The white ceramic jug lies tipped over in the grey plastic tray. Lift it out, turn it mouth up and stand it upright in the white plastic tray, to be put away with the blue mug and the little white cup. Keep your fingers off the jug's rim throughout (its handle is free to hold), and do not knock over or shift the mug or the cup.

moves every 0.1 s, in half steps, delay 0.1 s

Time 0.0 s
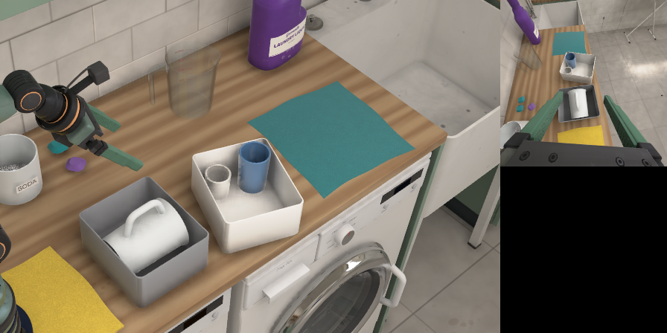C546 R469741494552577536547509412080

hold
R500506500501506507500
R501518501505516517500
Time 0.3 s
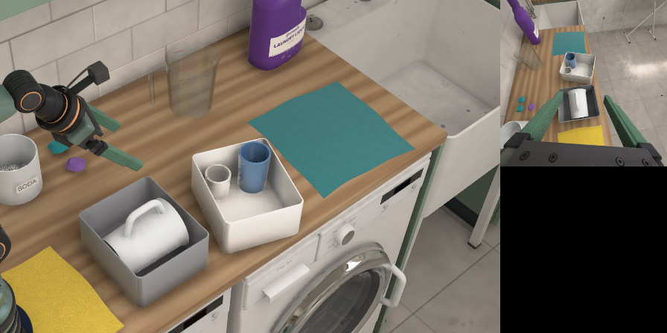C546 R469741494552577536547509412080

R503536503506534534500
R503554503508556551500
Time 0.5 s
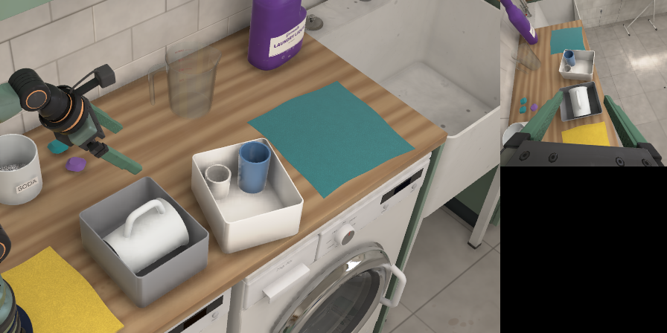C546 R469743495549581533539514409080

R502566506508576563500
R502570509502586565500
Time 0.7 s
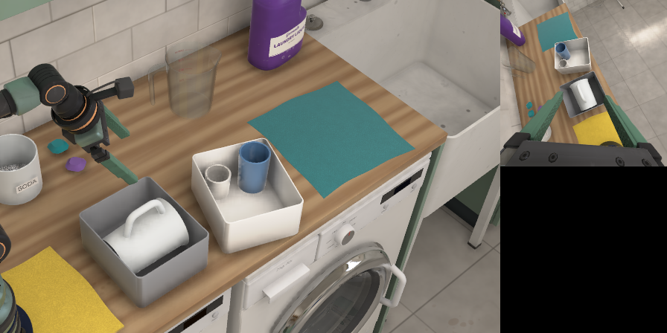C546 R470749495538589526514522404080

R501568510492592563500
R499564511484596557500
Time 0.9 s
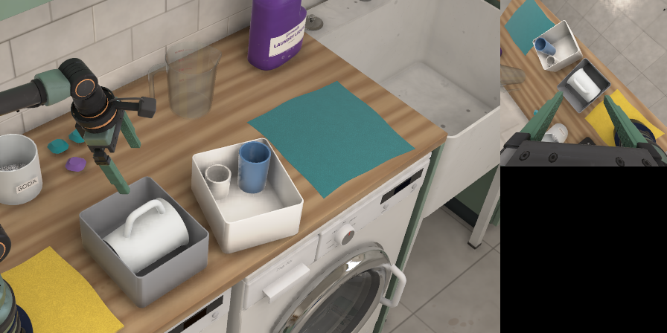C546 R470757496522596516478520405080

R499562511476598551500
R498558513466598546500
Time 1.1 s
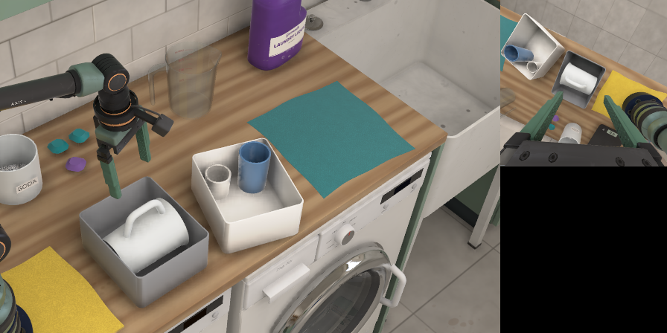C546 R470763497505600504444506418080

R498556513457598539500
R498554513448596532500
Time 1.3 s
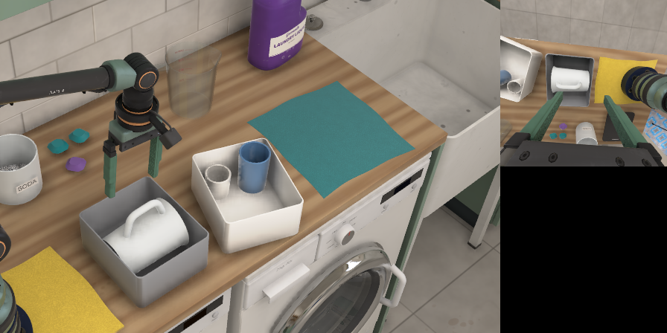C546 R469770499484598488415480450080

R498552513439592525500
R498548515431588519500
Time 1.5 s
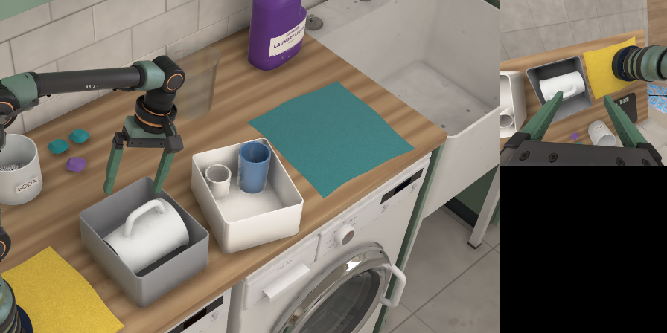C546 R469774500472593478408467477080

R498548515423582512500
R499548514416576508500
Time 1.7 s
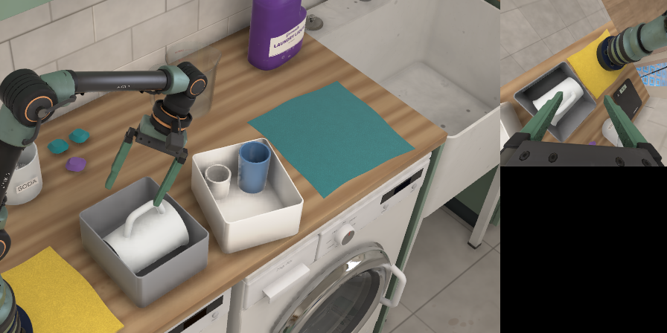C546 R469780502454581463411461524080

R499546514413566502500
R499542514415554498500
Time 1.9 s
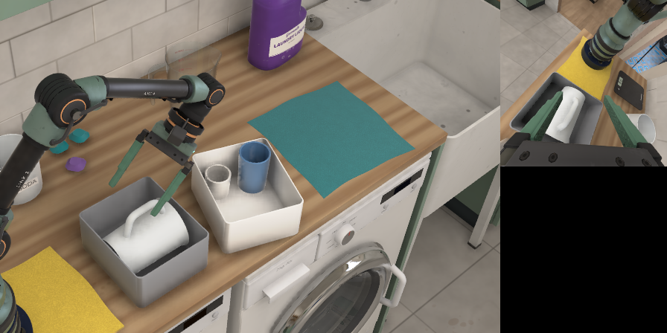C546 R469785503442566452422472556080

R498534510431538494500
R500524506453524496500
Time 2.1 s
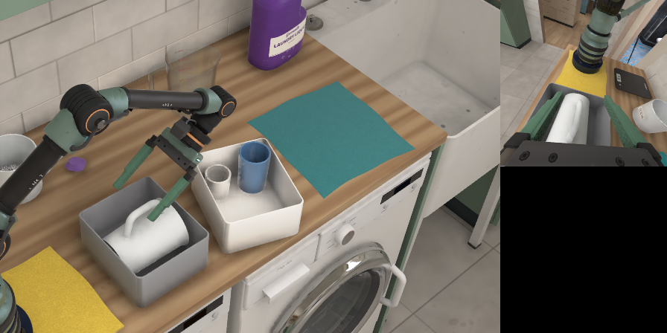C546 R469788505436555446429487569080

R500514503473512497500
hold
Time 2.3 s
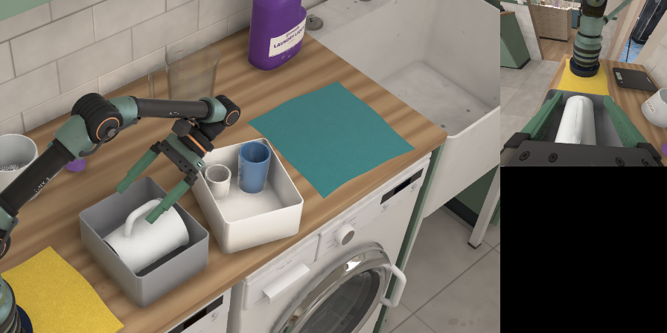C546 R469790505433548443434498575080

hold
R501502499503500500484
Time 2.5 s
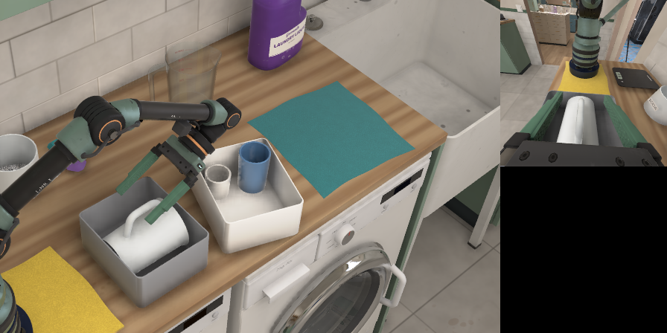C546 R469790505433546442435500576080

R499510496501500501500
R496522493499500501470
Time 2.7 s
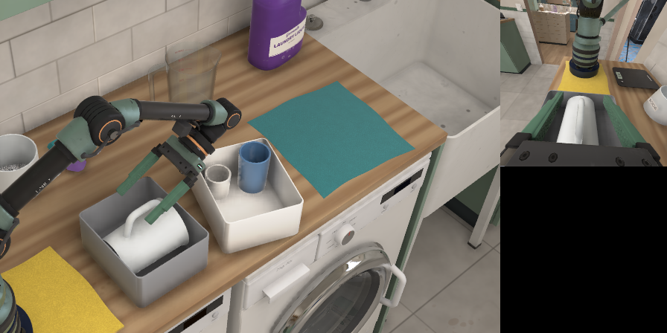C546 R469791505433547442435500576064

R491540490499500501500
R487550485499500501484
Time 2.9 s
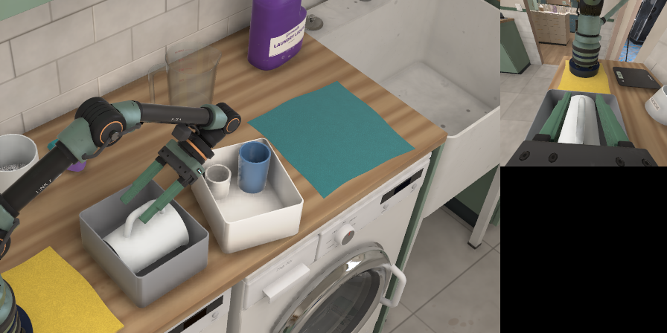C546 R468795504432546442435500576048

R488542487
R492530491500500500500
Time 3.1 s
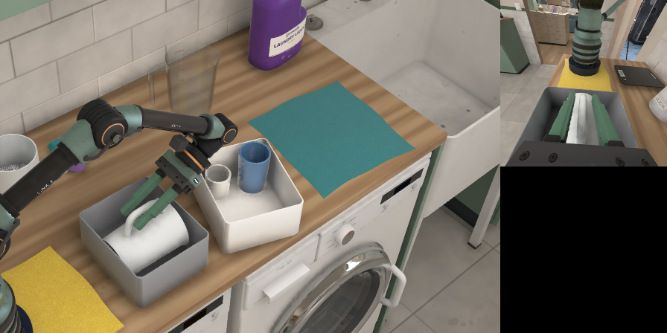C546 R467799502432545442435500576032

hold
hold
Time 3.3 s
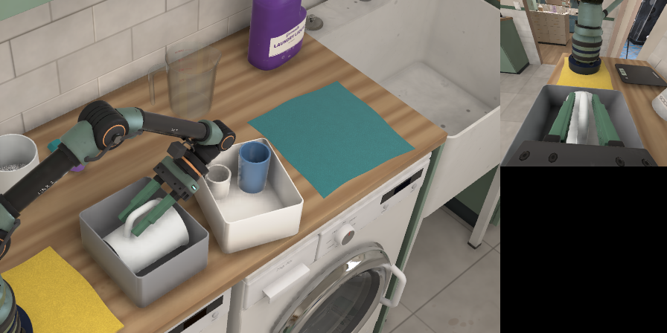C546 R466801502432545442435500576032

R500500500
R500500500500500500468
hold
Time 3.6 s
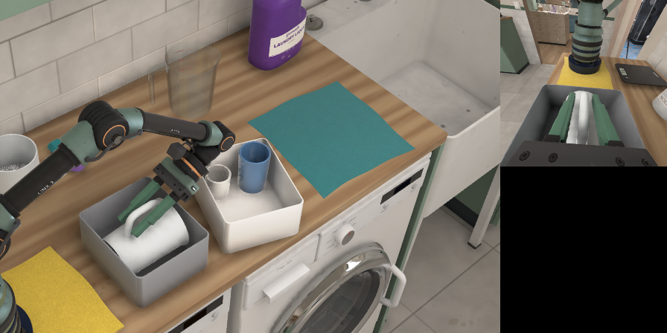C546 R466801502432545442435500576032

hold
hold
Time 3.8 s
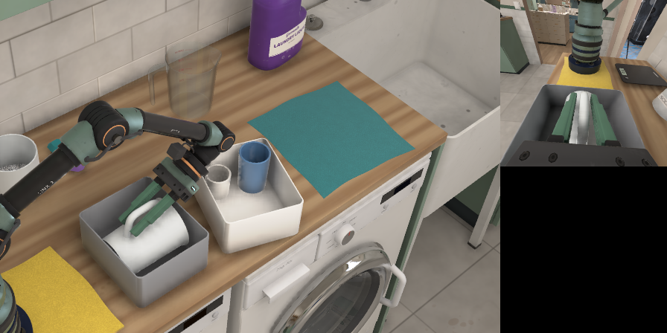C546 R466801502432545442435500576014

hold
hold
hold
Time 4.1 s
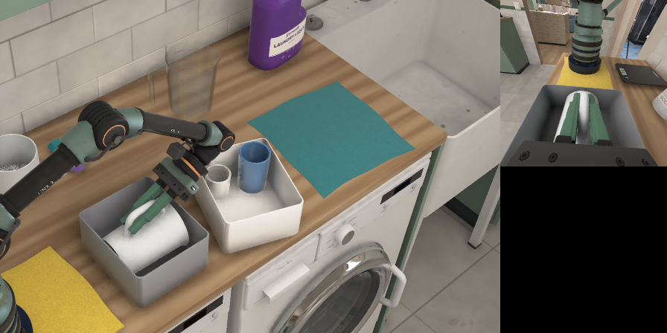C546 R466801502432545442435500576014

hold
R501486499
R500470497503500500500
R496438496503500497500
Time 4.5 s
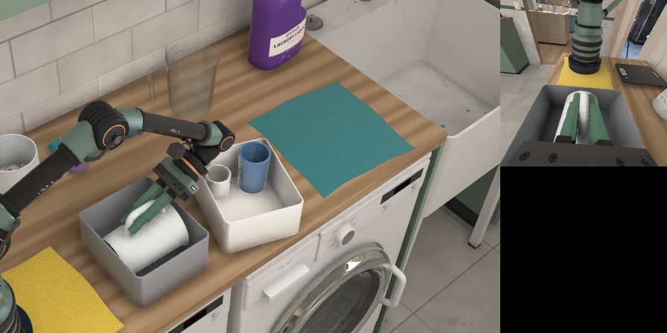C546 R466800502432545442435499576014

R493412495503500495500
R493392495505500493500
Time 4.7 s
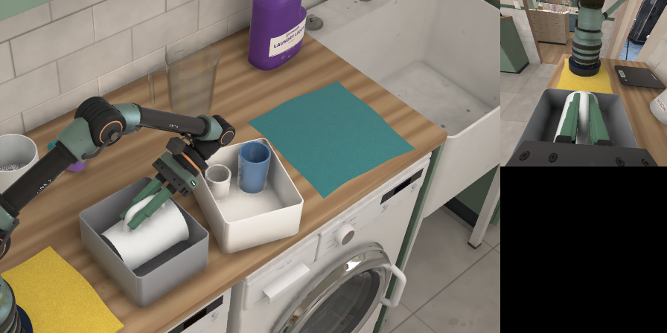C546 R465793501433547443435499576014

R495386494508500491500
R500390494515502481500
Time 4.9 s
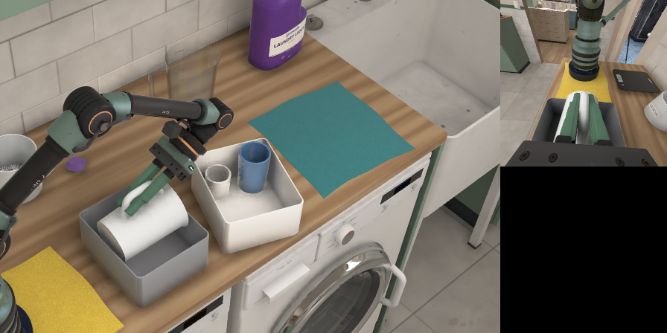C546 R465782501434550444435500576014

R509402498523502472500
R529438509532504461500
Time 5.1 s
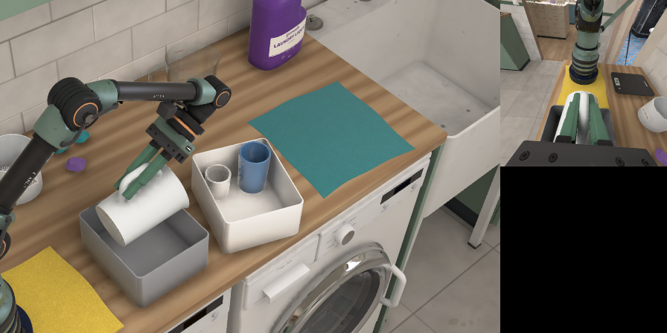C546 R465770500438559448436500577014

R553478520537506454500
R573508531538508453500
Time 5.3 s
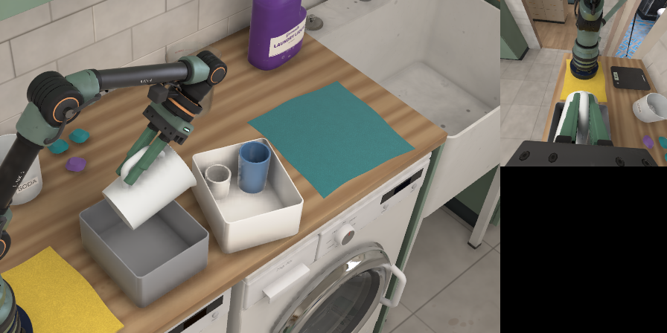C546 R467766501445570455437500577014

R583524539535506453500
R587536543535506453500
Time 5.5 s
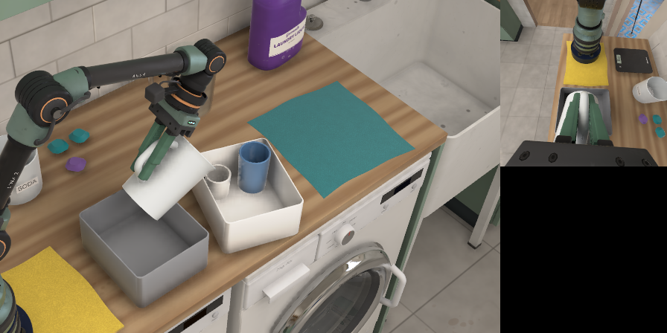C546 R474766504457584467439500579014

R591542545535506453500
R592546547535506453500
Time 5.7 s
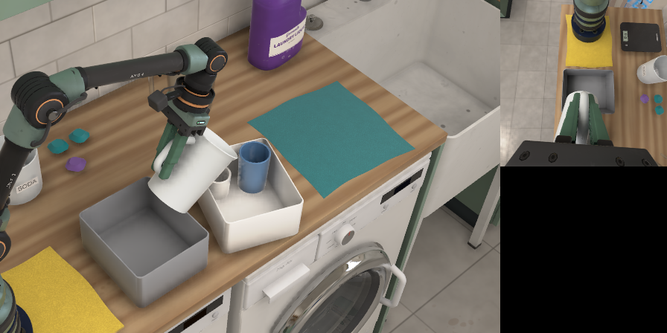C546 R483770508471593479441500580014

R593548548533504452500
R593550548533504452500
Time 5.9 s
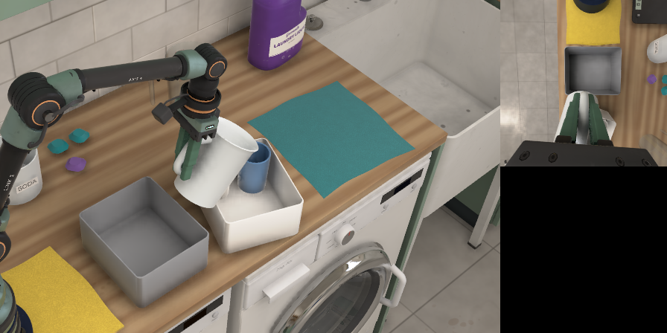C546 R493775512487599491442500582014

R592552547531504454500
R585552542529502458500
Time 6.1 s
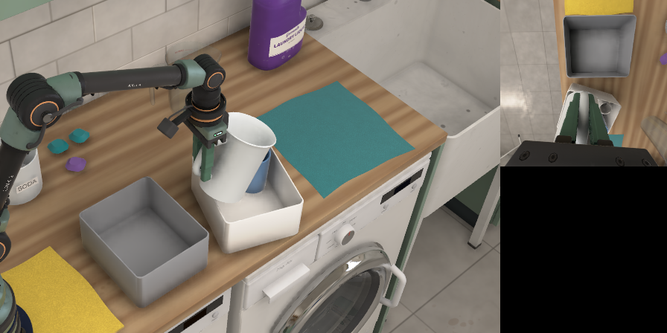C546 R505781518507600505444500583014

R574548536525502462500
R554534527520502471500
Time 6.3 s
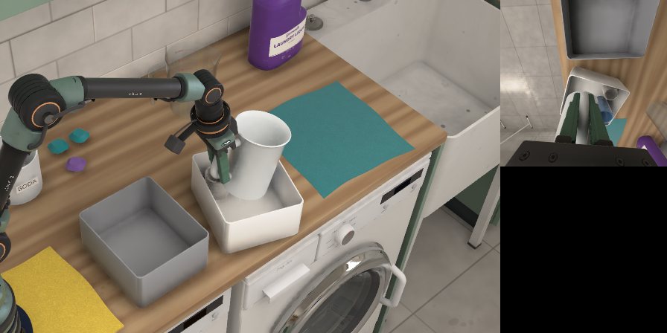C546 R511786522518598512444500583014

R534522518512502481500
R516512509506500489500
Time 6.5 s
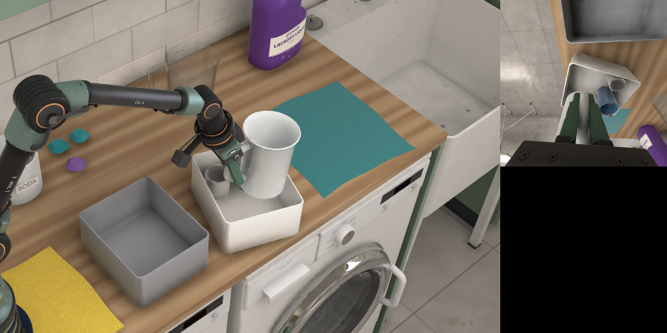C546 R517790524529594519445500584014

hold
hold
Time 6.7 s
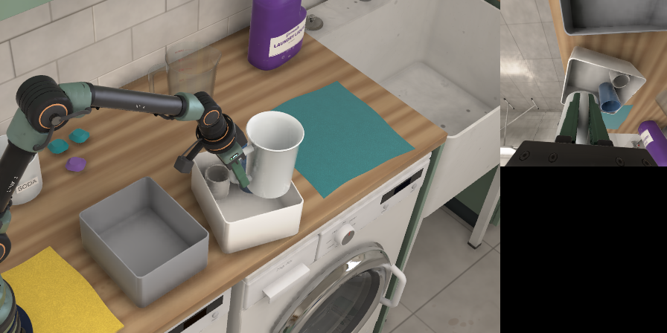C546 R519792525532592521445500584014

hold
R499510501
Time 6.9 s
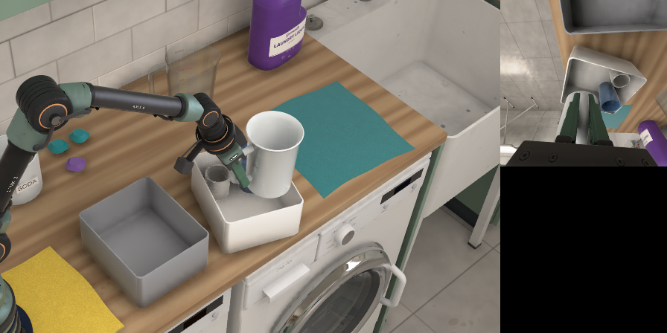C546 R519791526532592521445500584014

R497528503501500499500
R496556504
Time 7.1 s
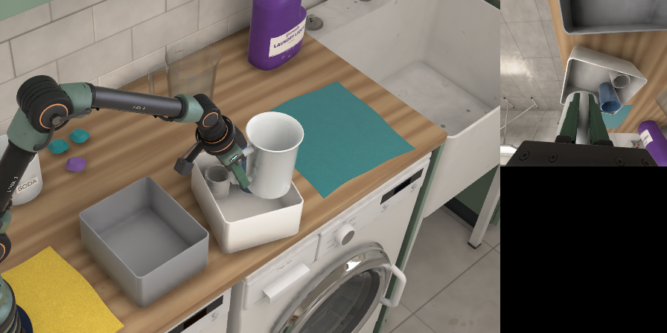C546 R519793526532592521445500584014

R498576504
R499588501
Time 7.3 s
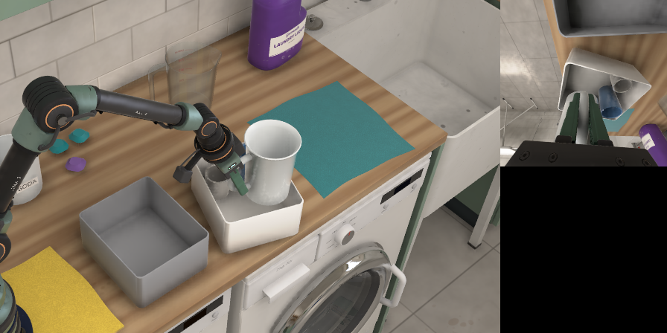C546 R519800526532592522445500584014

R500588500
R500572500
